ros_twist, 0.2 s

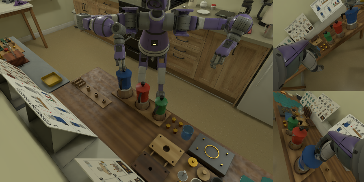R 447 -185 234, 5 7 -100, 100 5 6, 16, tips 12 31 124, 24 61 125, 6 62 125, -11 44 56. L 459 341 304, 0 0 -100, -77 64 0, 34, tips 15 -22 124, 24 -71 125, 6 -72 126, -10 -40 66. Base. Camera 1257 -23 832, -71 -7 -70, -10 100 0

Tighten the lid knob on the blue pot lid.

right_twist: {linear: {x: 0.000, y: -0.002, z: 0.005}, angular: {x: 0.01, y: 0.00, z: -0.08}}
right_gripper: {position: 0.001}
right_thumb: {thumb_x: 0.000, thumb_y: 0.000, thumb_z: 0.000}
right_index: {index_x: 0.000, index_y: 0.000, index_z: 0.000}
right_middle: {middle_x: 0.000, middle_y: 0.000, middle_z: 0.000}
right_ring: {ring_x: 0.000, ring_y: 0.000, ring_z: 0.000}
left_twist: {linear: {x: 0.000, y: 0.000, z: 0.000}, angular: {x: 0.00, y: 0.00, z: 0.00}}
left_gripper: {position: 0.035}
left_thumb: {thumb_x: 0.000, thumb_y: 0.000, thumb_z: 0.000}
left_index: {index_x: 0.000, index_y: 0.000, index_z: 0.000}
left_middle: {middle_x: 0.000, middle_y: 0.000, middle_z: 0.000}
left_ring: {ring_x: 0.000, ring_y: 0.000, ring_z: 0.000}
cmd_vel: {linear: {x: 0.000, y: 0.000}, angular: {z: 0.00}}
